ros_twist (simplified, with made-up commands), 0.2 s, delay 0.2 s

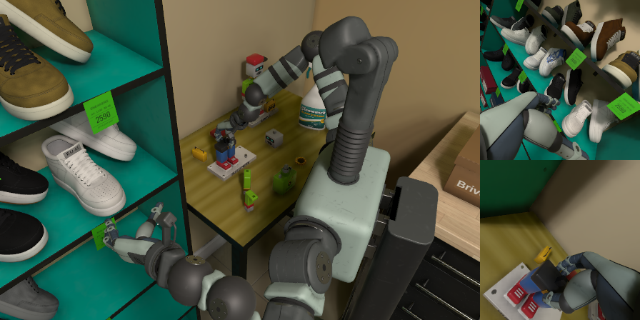R 497 -314 116, 0 0 -100, 95 -32 0, 35, tips 12 16 104, 20 63 105, 4 64 105, -8 36 47. L 375 304 437, 55 -82 -12, -77 -56 30, 81, tips 13 10 103, 18 -89 104, 3 -89 105, -11 -90 102. Base. Camera 8 647 986, 31 -68 -66, -91 -42 1

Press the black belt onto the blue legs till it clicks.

right_twist: {linear: {x: -0.001, y: -0.002, z: -0.005}, angular: {x: -0.02, y: -0.01, z: -0.02}}
right_gripper: {position: 0.021}
right_thumb: {thumb_x: 0.000, thumb_y: 0.000, thumb_z: 0.000}
right_index: {index_x: 0.000, index_y: 0.000, index_z: 0.000}
right_middle: {middle_x: 0.000, middle_y: 0.000, middle_z: 0.000}
right_ring: {ring_x: 0.000, ring_y: 0.000, ring_z: 0.000}
left_twist: {linear: {x: 0.000, y: 0.000, z: 0.000}, angular: {x: 0.00, y: 0.00, z: 0.00}}
left_gripper: {position: 0.081}
left_thumb: {thumb_x: 0.000, thumb_y: 0.000, thumb_z: 0.000}
left_index: {index_x: 0.000, index_y: 0.000, index_z: 0.000}
left_middle: {middle_x: 0.000, middle_y: 0.000, middle_z: 0.000}
left_ring: {ring_x: 0.000, ring_y: 0.000, ring_z: 0.000}
cmd_vel: {linear: {x: 0.000, y: 0.000}, angular: {z: 0.00}}
